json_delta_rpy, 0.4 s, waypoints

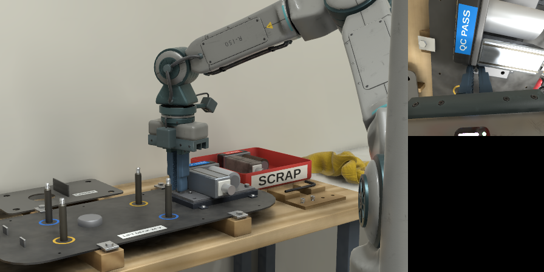R 598 44 864, 0 0 -100, -92 -39 0, 8. Camera -496 608 1192, 85 -49 -19, -49 -87 0

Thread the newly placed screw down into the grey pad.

{"arm": {"position": {"x": -0.2, "y": 0.7, "z": 1.2}, "rotation": {"roll": -0.1, "pitch": 0.4, "yaw": -52.1}, "grip": 0.00}}
